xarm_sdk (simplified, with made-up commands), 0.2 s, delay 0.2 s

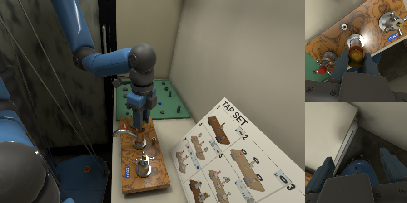R 344 -463 133, 18 -16 -97, -68 -73 0, 94. L 445 -113 157, 6 -4 -100, -55 -83 0, 31. Base. Camera 433 -507 511, 8 83 -56, 99 -2 11
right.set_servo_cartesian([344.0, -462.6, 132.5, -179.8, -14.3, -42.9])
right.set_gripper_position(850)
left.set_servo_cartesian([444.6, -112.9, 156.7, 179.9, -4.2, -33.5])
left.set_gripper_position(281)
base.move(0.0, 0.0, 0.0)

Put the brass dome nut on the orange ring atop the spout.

right.set_servo_cartesian([343.7, -462.8, 132.5, -179.7, -14.3, -42.9])
left.set_servo_cartesian([446.2, -113.8, 144.2, 180.0, -4.2, -33.4])
left.set_gripper_position(205)
base.move(-0.1, 0.0, 0.0)
